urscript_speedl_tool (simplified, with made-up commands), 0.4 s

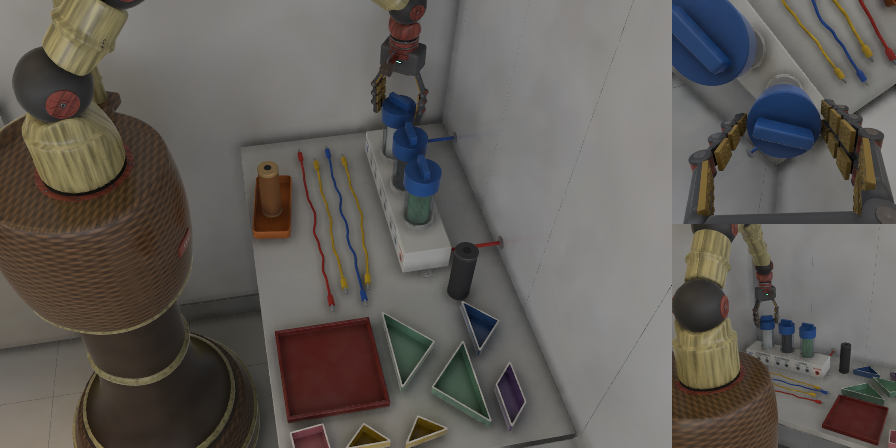R 147 1056 1288, 1 100 0, -88 0 47, 89. Camera 1273, 0 75 66, 100 0 0

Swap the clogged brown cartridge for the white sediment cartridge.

speedl(in_tool([0.002, -0.001, 0.000, 0.00, 0.00, -0.01]), a=5)
rq_move(122)
